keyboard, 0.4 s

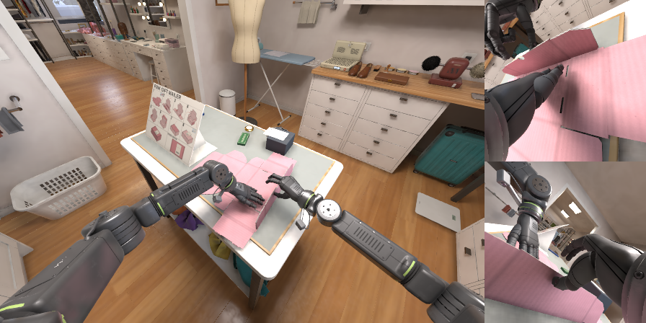R 113 512 414, -50 68 54, -46 -73 50, 42, tips 12 13 104, 20 68 106, 5 68 105, -8 34 56, -18 33 50. L -7 594 394, -9 100 0, -99 -9 -9, 25, tips 46 -87 62, 22 -119 82, 4 -130 84, -15 -121 83, -33 -104 71. Base. Head 0 43. Camera 1402, 0 68 74, 100 0 0

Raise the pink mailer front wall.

R> a17 f11 w11 k5 l5 x4 thumb 0 -1 1 L> x15 index 0 2 2 middle 0 2 1 ring 0 -2 -3 little -1 0 0
